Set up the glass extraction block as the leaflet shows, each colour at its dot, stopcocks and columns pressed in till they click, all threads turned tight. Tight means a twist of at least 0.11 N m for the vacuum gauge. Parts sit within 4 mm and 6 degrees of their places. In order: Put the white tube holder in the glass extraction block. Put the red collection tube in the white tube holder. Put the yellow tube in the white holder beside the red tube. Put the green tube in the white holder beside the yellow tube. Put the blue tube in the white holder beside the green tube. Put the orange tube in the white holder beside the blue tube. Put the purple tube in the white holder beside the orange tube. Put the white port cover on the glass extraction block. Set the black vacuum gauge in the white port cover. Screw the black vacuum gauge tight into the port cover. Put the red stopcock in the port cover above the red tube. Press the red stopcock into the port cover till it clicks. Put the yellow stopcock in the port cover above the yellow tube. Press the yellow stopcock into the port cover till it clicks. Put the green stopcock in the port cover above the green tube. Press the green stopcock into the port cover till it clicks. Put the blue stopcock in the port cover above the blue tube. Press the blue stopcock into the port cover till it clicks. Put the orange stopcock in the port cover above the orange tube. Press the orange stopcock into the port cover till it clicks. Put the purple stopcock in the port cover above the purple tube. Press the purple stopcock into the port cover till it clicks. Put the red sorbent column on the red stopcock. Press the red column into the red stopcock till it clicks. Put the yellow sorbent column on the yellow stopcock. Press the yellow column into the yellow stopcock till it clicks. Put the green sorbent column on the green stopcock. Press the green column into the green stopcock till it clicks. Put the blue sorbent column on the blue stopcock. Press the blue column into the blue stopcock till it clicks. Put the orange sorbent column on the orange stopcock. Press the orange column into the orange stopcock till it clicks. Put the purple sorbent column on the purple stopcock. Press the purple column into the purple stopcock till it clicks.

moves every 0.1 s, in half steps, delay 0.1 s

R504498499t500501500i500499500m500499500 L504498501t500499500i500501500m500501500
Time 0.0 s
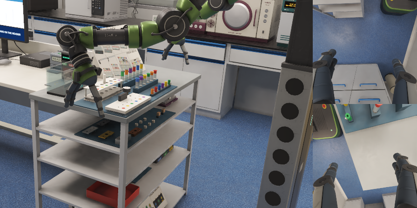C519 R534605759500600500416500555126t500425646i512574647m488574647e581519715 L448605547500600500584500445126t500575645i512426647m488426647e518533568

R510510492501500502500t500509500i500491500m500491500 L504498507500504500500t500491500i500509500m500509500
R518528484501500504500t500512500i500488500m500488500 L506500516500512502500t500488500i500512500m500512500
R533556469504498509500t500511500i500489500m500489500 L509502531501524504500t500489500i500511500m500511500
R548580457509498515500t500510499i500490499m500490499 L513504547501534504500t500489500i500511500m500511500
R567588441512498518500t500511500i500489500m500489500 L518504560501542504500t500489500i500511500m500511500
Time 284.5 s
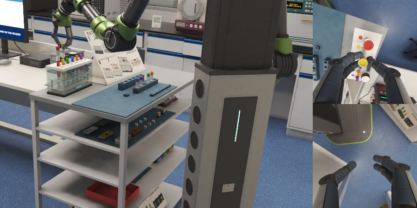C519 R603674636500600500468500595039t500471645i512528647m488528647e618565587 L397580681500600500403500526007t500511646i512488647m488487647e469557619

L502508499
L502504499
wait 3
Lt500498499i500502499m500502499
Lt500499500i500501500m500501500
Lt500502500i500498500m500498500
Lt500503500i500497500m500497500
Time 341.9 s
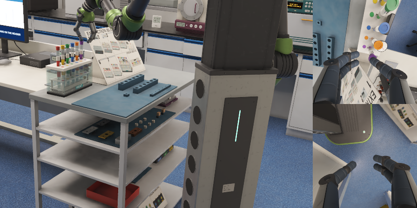C519 R603674636500600500468500595039t500471645i512528647m488528647e618565587 L417577713498600501404498527024t500520644i512479647m488479647e474549637

Lt500504503
Lt500505503
L503516497t500506503
L505502495
L510486492t500507503
L531476485
L556472473
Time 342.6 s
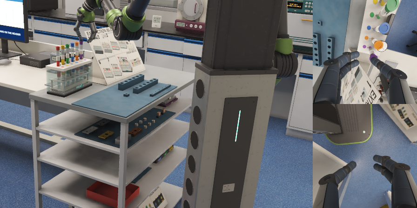C519 R603674636500600500468500595039t500471645i512528647m488528647e618566587 L418576713499600500404499527028t500524646i512479647m488479647e474549637

L589478459t500498499
L612492450t500496499
L621508446t500496499
L616518449t500498499
L597522459
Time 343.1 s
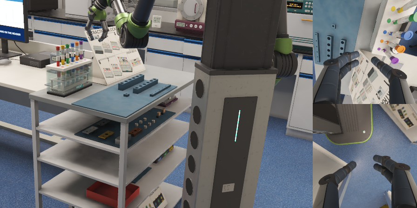C519 R603674636500600500468500595039t500471645i512528647m488528647e618565587 L435573706499600500404499527027t500523646i512479647m488479647e483556630

L571520471
L542512482
hold
L505500495
hold
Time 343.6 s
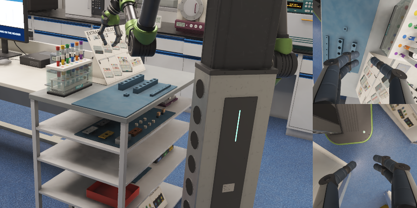C519 R603674636500600500468500595039t500471645i512528647m488528647e618565587 L450577700500600500404500527026t500522646i512479647m488479647e491562623

hold
hold
hold
hold
hold
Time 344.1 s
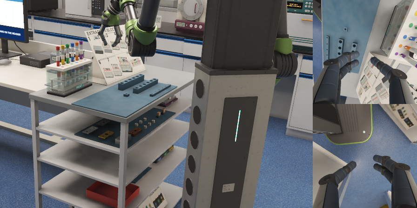C519 R603674636500600500468500595039t500471645i512528647m488528647e618565587 L450577700500600500404500527026t500522646i512479647m488479647e491562623

hold
hold
hold
hold
hold
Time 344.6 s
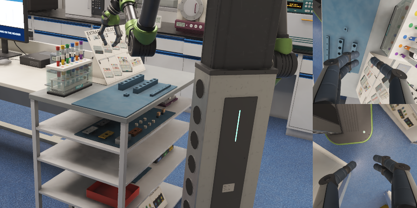C519 R603674636500600500468500595039t500471645i512528647m488528647e618565587 L450577700500600500404500527026t500522646i512479647m488479647e491562623

done
